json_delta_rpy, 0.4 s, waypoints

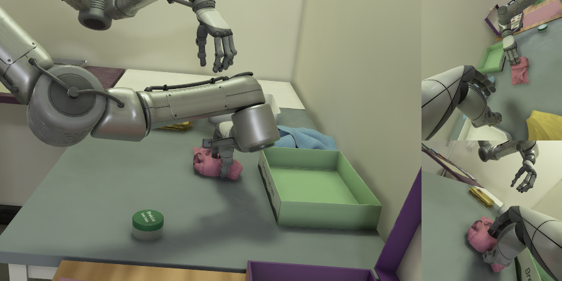R 640 -18 27, -6 37 -93, -13 92 37, 36, tips 14 23 134, 25 75 136, 6 75 136, -11 74 131. L 617 266 193, 0 0 -100, -62 79 0, 48, tips 13 -18 134, 25 -82 136, 7 -83 135, -11 -83 131. Base. Camera 534 -1009 467, 8 93 -36, 100 -5 8

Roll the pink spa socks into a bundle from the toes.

{"right": {"position": {"x": -0.8, "y": 5.2, "z": -4.0}, "rotation": {"roll": 0.1, "pitch": 0.1, "yaw": -0.1}, "grip": 0.11, "thumb": {"thumb_x": 1.4, "thumb_y": 7.6, "thumb_z": 0.1}, "index": {"index_x": 0.1, "index_y": -8.4, "index_z": 0.2}, "middle": {"middle_x": 0.0, "middle_y": -9.4, "middle_z": -0.2}, "ring": {"ring_x": 0.0, "ring_y": -8.2, "ring_z": 0.0}}, "left": {"position": {"x": 0.5, "y": 0.2, "z": -0.4}, "thumb": {"thumb_x": -0.3, "thumb_y": -0.2, "thumb_z": 0.0}, "index": {"index_x": 0.0, "index_y": 0.1, "index_z": 0.0}, "middle": {"middle_x": 0.1, "middle_y": -0.6, "middle_z": -0.2}, "ring": {"ring_x": 0.0, "ring_y": -0.1, "ring_z": 0.0}}, "base": {"forward": 0.1, "left": 0.1, "turn_left": 0.0}}
